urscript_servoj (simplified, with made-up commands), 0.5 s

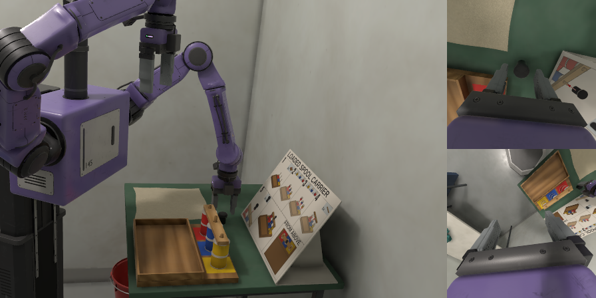R joints 157 32 75 89 26 -147 121, 339 -117 1355, 0 0 -100, 0 100 0, 94. L joints 138 16 -8 118 -13 -22 -54, 413 337 850, 0 0 -100, 87 50 0, 55. Torso joints 761. Base. Camera 769 -1071 1569, -25 91 -32, 95 29 10
right: servoj([2.7335, 0.5512, 1.3125, 1.5516, 0.4546, -2.5632, 2.1063])
right: rq_move(0)
left: servoj([2.4158, 0.2727, -0.1461, 2.0631, -0.2293, -0.3825, -0.9344])
left: rq_move(105)
set_torso([0.761])
set_base([0.000, 0.000, 0.0000])

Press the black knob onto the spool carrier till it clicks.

left: servoj([2.3643, 0.2748, -0.1387, 2.0414, -0.2400, -0.3503, -0.9389])
set_base([0.000, 0.000, 0.0004])
